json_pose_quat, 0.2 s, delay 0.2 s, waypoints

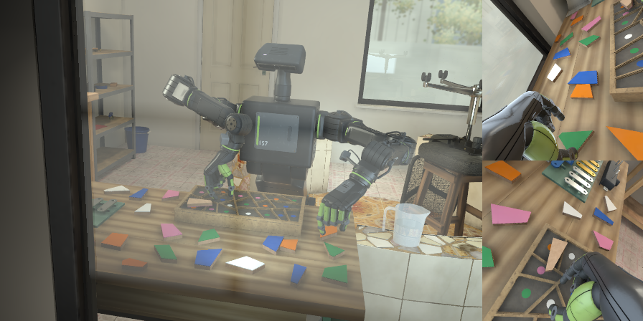R 493 -88 70, 8 34 -94, -2 -94 -34, 22, tips 15 21 125, 15 72 126, 7 43 74, -10 41 66, -22 39 59. L 623 256 67, 0 -1 -100, -66 75 0, 30, tips 15 -16 124, 15 -78 125, 6 -43 74, -10 -40 66, -22 -39 60. Base. Camera 1759 273 559, -93 -23 -28, -25 97 5
{"right": {"position": [0.493, -0.088, 0.070], "rotation": [0.172, -0.984, 0.017, -0.038], "gripper": 0.022, "thumb": [0.015, 0.021, 0.125], "index": [0.015, 0.072, 0.126], "middle": [0.007, 0.043, 0.074], "ring": [-0.010, 0.041, 0.066], "little": [-0.022, 0.039, 0.059]}, "left": {"position": [0.623, 0.256, 0.067], "rotation": [0.003, 0.353, -0.935, 0.002], "gripper": 0.030, "thumb": [0.015, -0.016, 0.124], "index": [0.015, -0.078, 0.125], "middle": [0.006, -0.043, 0.074], "ring": [-0.010, -0.040, 0.066], "little": [-0.022, -0.039, 0.060]}, "base": [0.000, 0.000, 0.000]}

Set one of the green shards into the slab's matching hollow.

{"right": {"rotation": [0.167, -0.985, 0.014, -0.043], "ring": [-0.010, 0.041, 0.064], "little": [-0.021, 0.040, 0.059]}, "left": {"position": [0.632, 0.262, 0.032], "rotation": [0.000, 0.329, -0.944, 0.004], "gripper": 0.032, "thumb": [0.015, -0.014, 0.124], "index": [0.015, -0.079, 0.125], "ring": [-0.010, -0.040, 0.067]}, "base": [0.000, 0.000, 0.001]}
